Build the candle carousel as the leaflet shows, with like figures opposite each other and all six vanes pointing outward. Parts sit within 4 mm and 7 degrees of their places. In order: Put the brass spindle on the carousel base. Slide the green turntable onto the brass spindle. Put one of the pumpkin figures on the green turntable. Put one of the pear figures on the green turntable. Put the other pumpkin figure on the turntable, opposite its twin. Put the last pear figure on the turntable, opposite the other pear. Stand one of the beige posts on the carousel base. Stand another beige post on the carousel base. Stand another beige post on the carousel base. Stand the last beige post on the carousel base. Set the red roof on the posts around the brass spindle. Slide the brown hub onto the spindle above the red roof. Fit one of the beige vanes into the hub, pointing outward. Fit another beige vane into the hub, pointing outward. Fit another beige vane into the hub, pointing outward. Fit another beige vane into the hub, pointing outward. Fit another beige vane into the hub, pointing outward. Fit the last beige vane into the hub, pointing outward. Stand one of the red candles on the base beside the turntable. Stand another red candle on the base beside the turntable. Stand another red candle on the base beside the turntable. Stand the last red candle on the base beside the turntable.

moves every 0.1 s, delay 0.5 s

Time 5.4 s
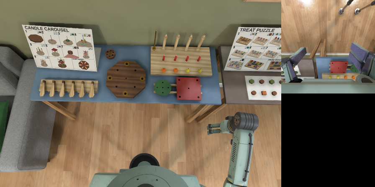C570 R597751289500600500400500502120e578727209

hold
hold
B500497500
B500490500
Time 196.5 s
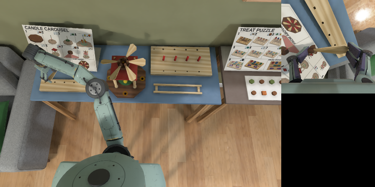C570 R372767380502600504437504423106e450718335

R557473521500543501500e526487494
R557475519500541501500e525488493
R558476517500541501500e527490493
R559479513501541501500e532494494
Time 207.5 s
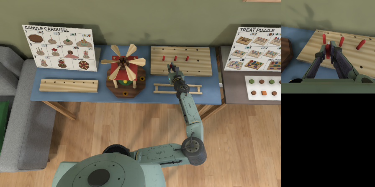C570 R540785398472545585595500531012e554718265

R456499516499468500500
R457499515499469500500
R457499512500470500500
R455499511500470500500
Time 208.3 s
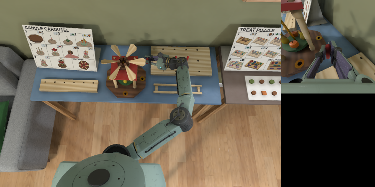C570 R502784409416546528532500595012e542733305

R470503497501495500500
R483502497
R494501498500500500500
R498500499
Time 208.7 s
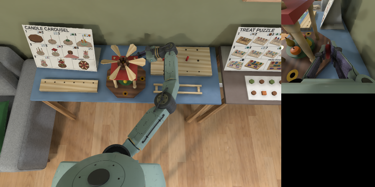C570 R482784412411546498498501600012e525741324

hold
hold
hold
R500505500
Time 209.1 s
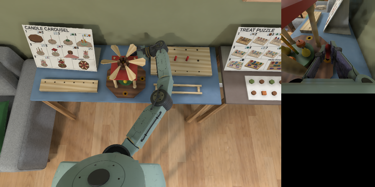C570 R473786410411546494493500600012e524740325

R499509500
R499510500
R500508500
R500507500501500499500
R500506500
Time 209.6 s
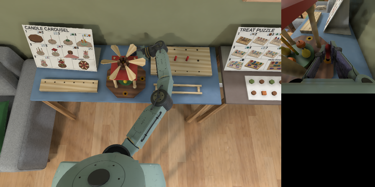C570 R473786410411546494493500600012e524740325

R500503500500500500500
R500501500
hold
hold
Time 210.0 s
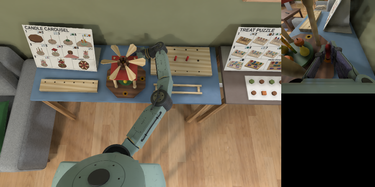C570 R472789410411546494493500600012e524742325

R500504500
R500508500
R500509500
R500506500500500500516
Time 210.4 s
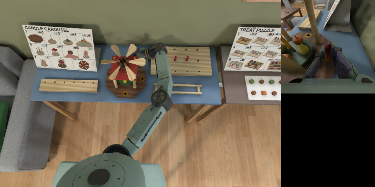C570 R472791410411546494493500600012e524742325

hold
hold
hold
hold
hold
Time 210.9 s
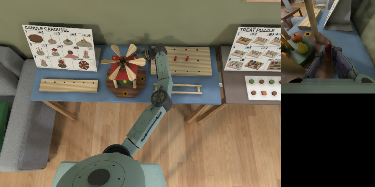C570 R472793410411546494493500600012e524744326

hold
hold
R505497501
R511494501
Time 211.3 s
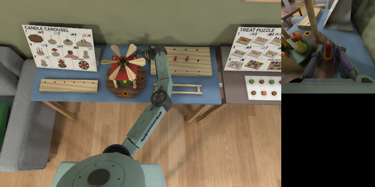C570 R472794410411546494493500600028e524744326

R518491501
R524488501500501500500
R534482502500505499500e506491495
R542477504500511498508e515483486
R547475505500519497500e527472470
R548475505499527496500
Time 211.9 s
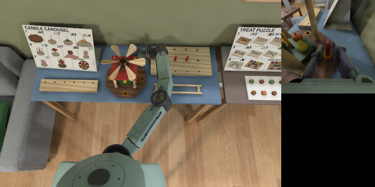C570 R475792410411546494493500600028e524744326

R550478503498531496500
R554482501498532495500
R557489498498533496500e525471449
R557495495498531496500e522482453
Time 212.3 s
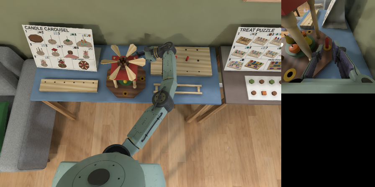C570 R491784412412548505505500600031e530738320

R557504492498523497500e517496465
R554512491498514498500e512507480
R545524494499507499500e508516494
R531528499
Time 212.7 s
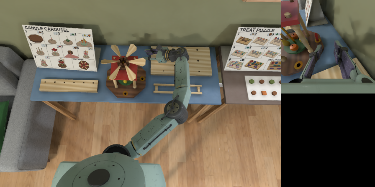C570 R512776414426554540547500588036e543723299

R517524503
R507517503
R502509502
R501504501500501500500
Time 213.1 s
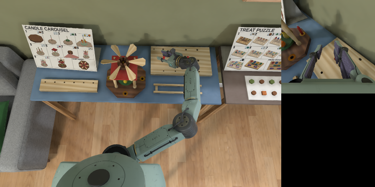C570 R536778411443558558571500570036e549725290

hold
hold
hold
hold
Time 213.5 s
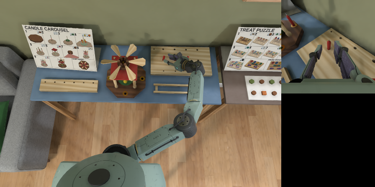C570 R542787412443557558571500570036e549731292

R497504504
R493508508
R489512512
R487513513
R488512512
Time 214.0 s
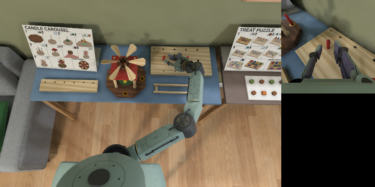C570 R542788412443557559572500569036e550731292

R491509510500500500471
R494505506
R497503503
R499501502
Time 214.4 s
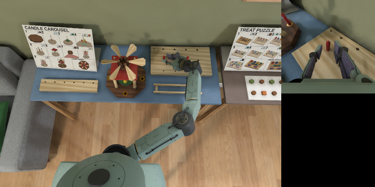C570 R538792416443557559572500570036e548734296

hold
hold
hold
R500496500
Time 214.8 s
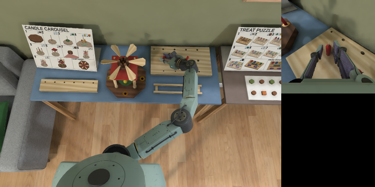C570 R535795419443557559572500570023e547736299

R500491500
R500485499
R499482497
R494483489e502481488
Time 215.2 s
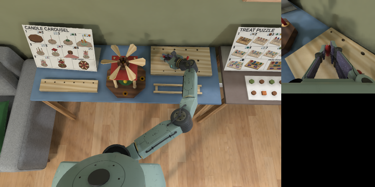C570 R535795419443557559572500570012e547736299

R489488479
R482492465
R476493455500498500500
R472494447500496500500
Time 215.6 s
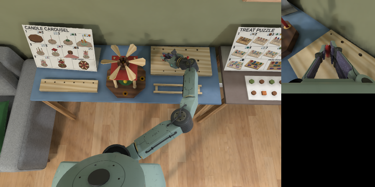C570 R535789419443557559572500569012e547733298

R470495442500494500500e509486450
R467496438500493501500e510495446
R465496437499492501500e509503445
R463497439499491501500e505504449
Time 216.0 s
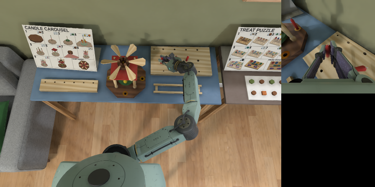C570 R528785405443557559572500570012e551723284

R461497441500491501500e502504452
R457496446500491501500e500504459
R455497455500492501500e497500470
R451501472499493500500e497495491
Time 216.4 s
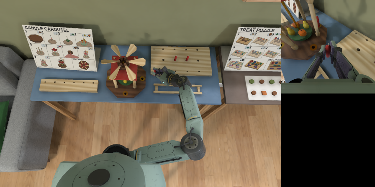C570 R515783380439558554566499575012e555719261

R447504487499494500500e501499509
R448506499500495500500e503502522
R453507506500497501500
R466505507
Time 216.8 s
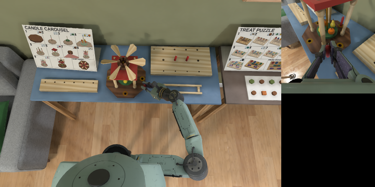C570 R498782357433557547558499582012e554719244

R480503505500500500500
R491501503
hold
R500500501
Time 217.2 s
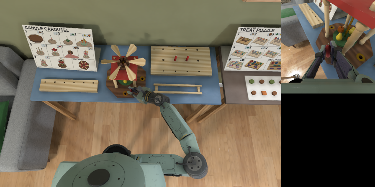C570 R477785355430558542552500586012e555718251

hold
R500500500
hold
hold
